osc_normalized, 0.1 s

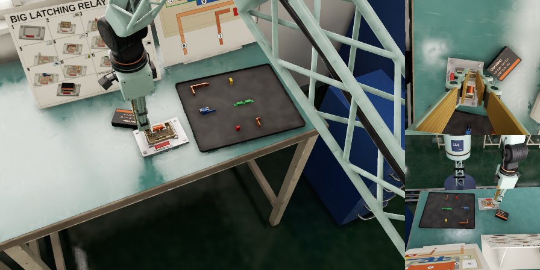R 846 272 83, 0 -2 -100, 100 2 0, 17. Camera 134 393 975, 54 -24 -81, -38 -92 2

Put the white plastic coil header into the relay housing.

[0.001, 0.001, -0.009, 0.000, 0.000, 0.000, 0.84]
